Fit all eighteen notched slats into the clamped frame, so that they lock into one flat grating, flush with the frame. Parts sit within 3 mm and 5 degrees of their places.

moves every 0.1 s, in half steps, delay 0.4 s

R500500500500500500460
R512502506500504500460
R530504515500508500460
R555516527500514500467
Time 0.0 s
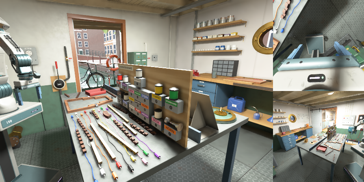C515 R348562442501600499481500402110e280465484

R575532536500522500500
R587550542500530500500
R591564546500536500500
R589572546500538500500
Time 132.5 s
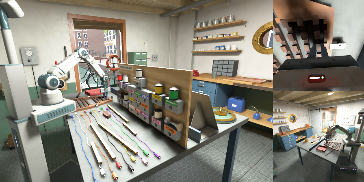C515 R414619624501600499585500552015e375495578

hold
hold
hold
R500500500500500502510
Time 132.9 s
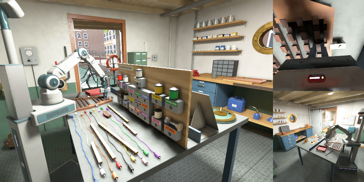C515 R414619624501600499585500552015e375496578

R500500500502500502503
hold
R502484500
R498458500
R488430506
R472412513500502500527
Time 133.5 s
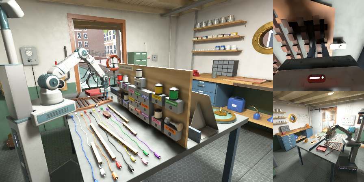C515 R414618624500600500585500553018e376495578

R441418529500506500500
R413438540498508500500
R393466547498510500500
R387484551500510500500
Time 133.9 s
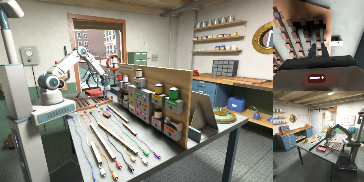C515 R413611624500600500585500552018e374491576

R385496551500512500500
R385498551500512500500e427506524
R383500551500512500500
R383500551500512500500
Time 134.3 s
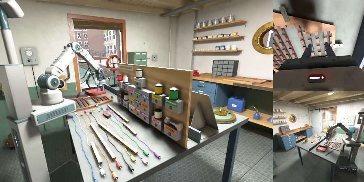C515 R400598630500600500587500549045e362483574

R385500551500512500500
R385502553500512500500
R385500553500510500500
R385500553500510500500
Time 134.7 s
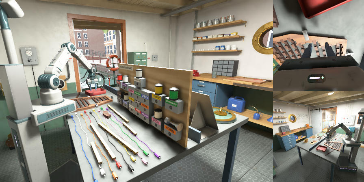C515 R376597641500600500591500541045e347483578

R387500551500510500500
R389502549500510500500
R401500544500508500500e446538517
R419500538502506500500e456534513
